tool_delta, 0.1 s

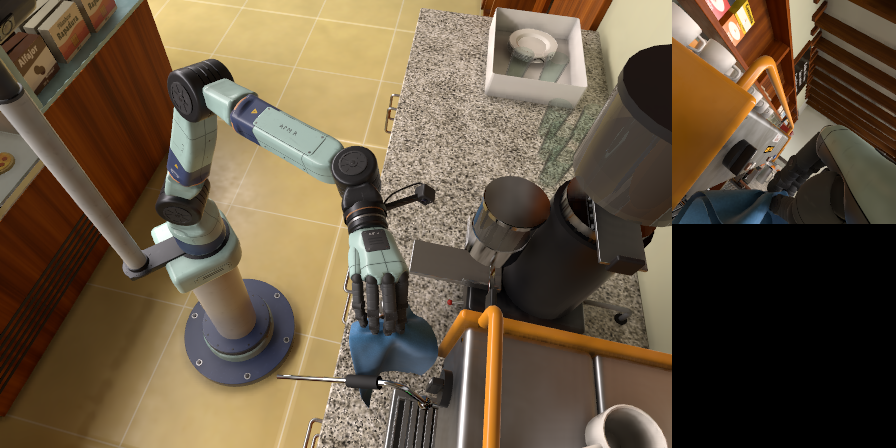R 85 594 226, 11 67 -73, 11 -74 -67, 0, tips 13 37 125, 22 49 125, 5 50 125, -13 47 122, -28 49 109. Camera 1902, 0 83 55, 100 0 0

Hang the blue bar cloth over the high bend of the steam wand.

R486528529500500500500t505531485i497484493m500491495r500500500l500500500
